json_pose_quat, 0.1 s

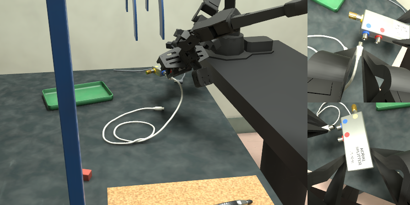R 372 -92 116, 54 24 -80, 40 -91 0, 46. L 420 5 115, 22 -58 -79, -93 -38 2, 11. Camera 683 1096 541, -17 -89 -42, -98 19 -1
{"right": {"position": [0.372, -0.092, 0.116], "rotation": [0.066, -0.929, -0.196, -0.306], "gripper": 0.046}, "left": {"position": [0.420, 0.005, 0.115], "rotation": [0.189, 0.787, -0.525, 0.264], "gripper": 0.011}}

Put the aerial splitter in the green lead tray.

{"right": {"rotation": [0.065, -0.929, -0.196, -0.306], "gripper": 0.036}, "left": {"position": [0.421, 0.003, 0.115], "rotation": [0.189, 0.787, -0.524, 0.265], "gripper": 0.001}}
